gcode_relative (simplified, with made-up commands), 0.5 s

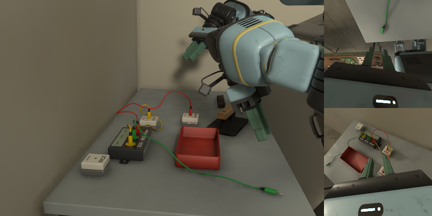R 489 -208 251, 57 47 -68, 63 -77 0, 26. L 330 243 151, -41 15 -90, -41 -91 4, 26. Base. Camera 505 908 400, 7 -96 -29, -100 -7 1

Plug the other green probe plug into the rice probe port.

T1 G91 G1 X-26.1 Y-68.2 Z15.2 A0.0 B-0.1 C0.3 S26.2
T2 G91 G1 X-17.5 Y-4.0 Z-83.2 A6.0 B8.7 C2.3 S25.6
